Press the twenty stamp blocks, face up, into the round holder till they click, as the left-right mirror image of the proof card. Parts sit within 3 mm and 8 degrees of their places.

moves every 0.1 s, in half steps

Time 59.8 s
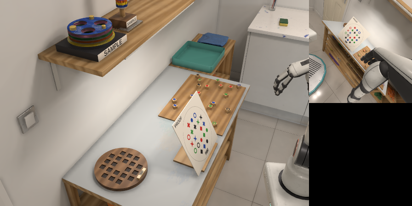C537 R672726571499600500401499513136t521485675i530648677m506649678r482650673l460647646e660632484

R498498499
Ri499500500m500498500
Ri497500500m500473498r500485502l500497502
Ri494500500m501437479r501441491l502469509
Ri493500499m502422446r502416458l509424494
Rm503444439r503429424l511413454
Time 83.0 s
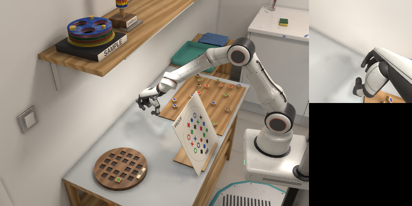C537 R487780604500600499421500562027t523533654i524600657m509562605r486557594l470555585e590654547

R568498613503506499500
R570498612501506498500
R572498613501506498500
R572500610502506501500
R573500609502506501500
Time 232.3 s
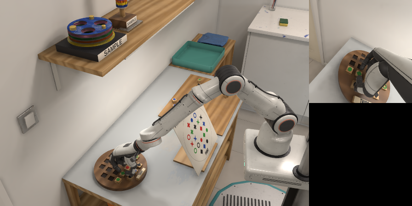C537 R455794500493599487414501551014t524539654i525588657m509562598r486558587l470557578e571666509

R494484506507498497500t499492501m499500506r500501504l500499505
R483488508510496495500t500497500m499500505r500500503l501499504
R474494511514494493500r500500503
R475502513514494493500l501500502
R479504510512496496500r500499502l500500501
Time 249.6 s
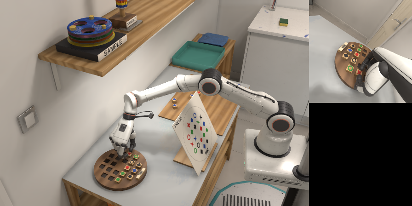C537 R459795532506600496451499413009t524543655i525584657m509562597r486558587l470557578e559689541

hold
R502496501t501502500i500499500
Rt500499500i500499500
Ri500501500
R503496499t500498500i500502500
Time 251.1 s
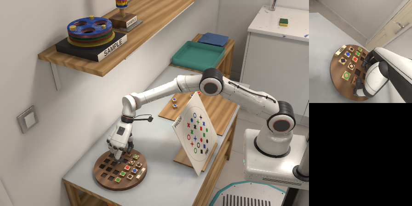C537 R456794525500600500453501412027t523532655i523600656m509562605r486557594l470555584e559686537

R506526502
R509534501
R510542499t501499502
R511548498t501499504
R511548498
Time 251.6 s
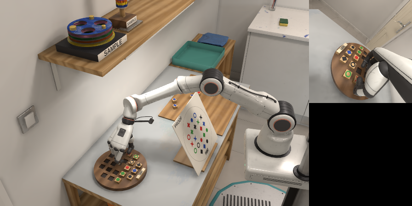C537 R456796526499600502453502412025t523535650i523600656m509562605r486557594l470555584e559686537

Rt501497507
Rt502497508
Rt502496509
R508540495t502496510
R502512497t502495510
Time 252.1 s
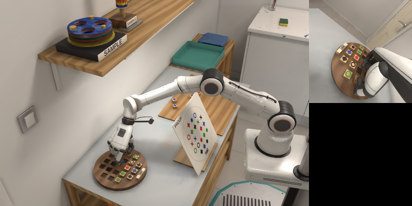C537 R456796525500600503453503412025t522534651i523600656m509562605r486557594l470555584e559686536

R502482501t502495510
R509470523493504500500
R522466550494510501500
R534464579496514502500t500501497
R544470598497516501500t499503494
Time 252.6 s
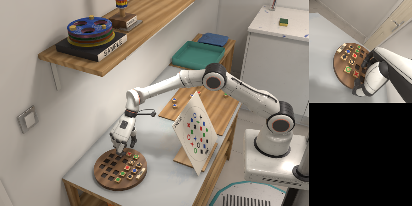C537 R460789535500600501448501415030t524530660i523600656m509562605r486557594l470555584e563679541

R549478608497520501500
R552482615500522500500
R555484614501522498500
R559486612501520498500
R562488611501520498500
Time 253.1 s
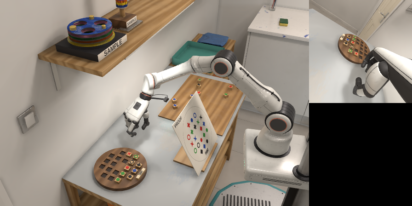C537 R474784565499600500432499427027t523532655i523600656m509562605r486557594l470555584e575670552

R563490609501522498500
R564492608501522498500
R566492604501522498500
R569494604501522498500
R571494603501522498500
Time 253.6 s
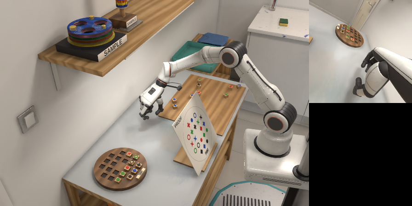C537 R492782595499600499418499443027t523532655i523600656m509562605r486557594l470555584e586665562

R574496600501522498500
R576496599501522498500
R579496599501522498500
R580498594503522499500
R582502594504522498500
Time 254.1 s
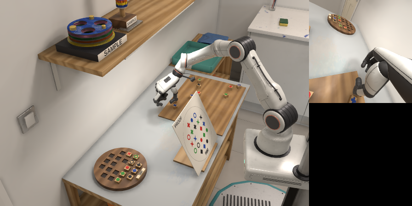C537 R513781623499600499407499462027t523532655i523600656m509562605r486557594l470555584e597663571

R585502593501522498500
R586504589501522498500
R591506587501524498500
R592508583501522498500
R588512578501520498500
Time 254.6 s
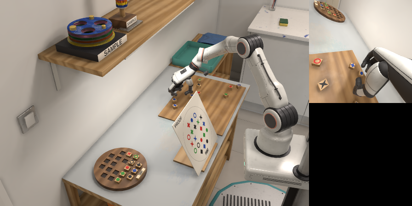C537 R537783648499600499401499483027t523532655i523600656m509562605r486557594l470555584e608664580

R580516568501518498500
R570518554503516499500
R555518540503512499500
R541520529501508498500
R524518515502506497500
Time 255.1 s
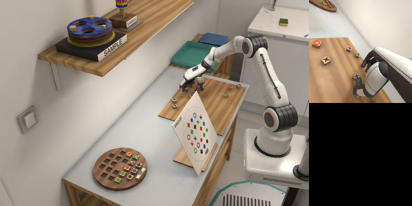C537 R554788662499600499400499496027t523532655i523600656m509562605r486557594l470555584e616668586

R510514507
hold
hold
R499498497
hold
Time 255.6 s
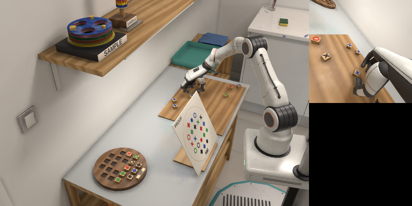C537 R556791664500600500400500498027t523532655i523600656m509562605r486557594l470555584e616669587

hold
hold
hold
hold
R499498494
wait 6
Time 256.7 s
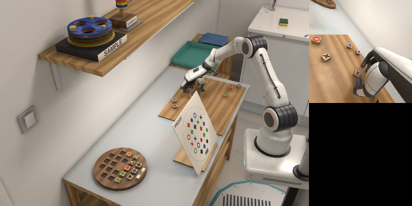C537 R556791663500600500400500498027t523532655i523600656m509562605r486557594l470555584e616669587

R496506500t500503500i500495501
R492516502
R492522502i501495500
R494518501t501506500i501494500
R498512499t501505500i501494500
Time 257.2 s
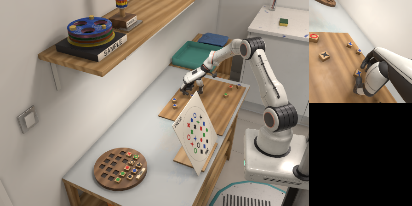C537 R554795664500600500400500498018t524538655i524593657m509562605r486557594l470555584e614672589

R499506497
R501502498t500502500i500494500
Rt500502500i500494500
Rt500502500i500494500
Rt500504500i501494500
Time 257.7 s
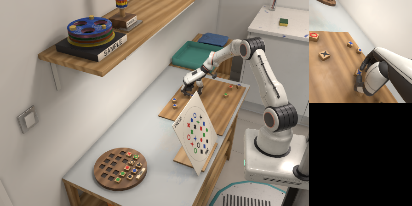C537 R554796664500600500400500498010t524542655i525585657m509562605r486557594l470555584e614672589

Rt500504500i501494500
Rt500500499i500497499
Rt500502498i500497497m500500499r500500499l500500499
Rm500500496r500500496l501501497
Rt501505499i501496499m500500495l501501496
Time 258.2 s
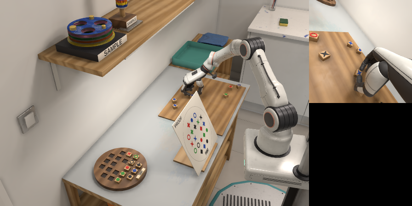C537 R554796664500600500400500498009t524542655i525583656m509562602r486557591l470556582e614672589

Rm500500495r500500496
Rm500500496r499501497l500501497
hold
Rr500501497
R501492498
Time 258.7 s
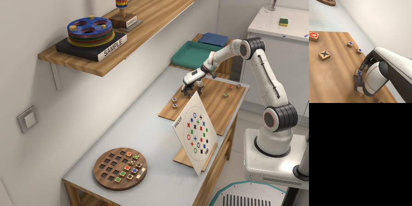C537 R554796664500600500400500498009t524542655i526583658m509562598r486558587l470557579e614672589

R502484497
R501472498
R501468498
R501470498
R501474498
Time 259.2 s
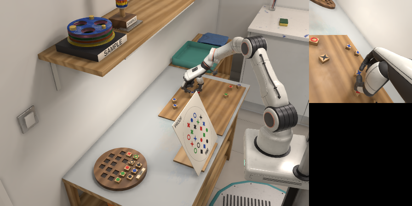C537 R554789664500600500400500498009t524542655i526583658m509562598r486558586l470557579e615669587

R499484497499502502500
hold
R501498498500500500500
hold
R499496497
R491492485500496500500
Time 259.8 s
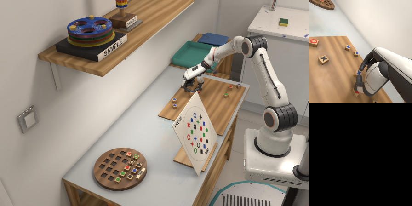C537 R554788664500600500400500499009t524542655i526583658m509562598r486558586l470557579e615668586

R478488471500494500500
R458482454498490499500
R441480436498484499500
R427480422498480499500
R415480414497478498500
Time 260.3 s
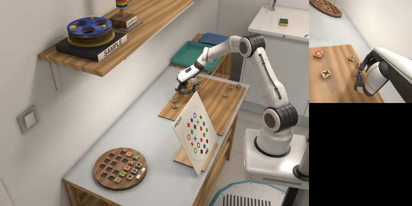C537 R541784650500600499401500487009t524542655i526583658m509562598r486558586l470557579e610664580

R409484405497476498500
R410484404497476498500
R414486404497478498500
R414486401497478498500
R418488399498478499500
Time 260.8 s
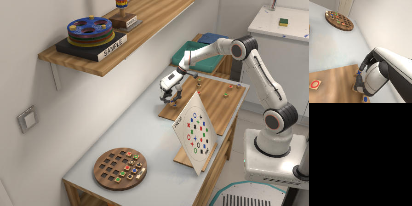C537 R516780624505600498406503465009t524542655i526583658m509562598r486558586l470557579e598663571

R418490395497476501500
R421492394496476500500
R422494395497478498500
R425494395498478499500
R428494394498478499500
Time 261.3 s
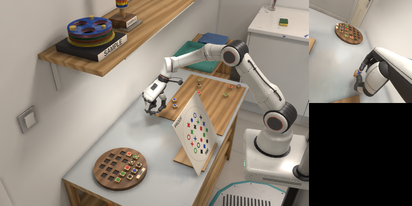C537 R494779595508600498417505445009t524542655i526583658m509562598r486558586l470557579e586665562

R428498390496478500500
R431500389497478501500
R434500388498480499500
R433500386498480499500
R437504388498478499500
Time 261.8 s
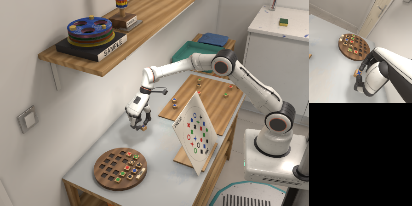C537 R475779564511599498430506429009t524542655i526583658m509562598r486558586l470557579e573671552

R440506387498480499500
R441508388498480499500
R444510388498480499500
R452514400497484501500
R461516413497486501500
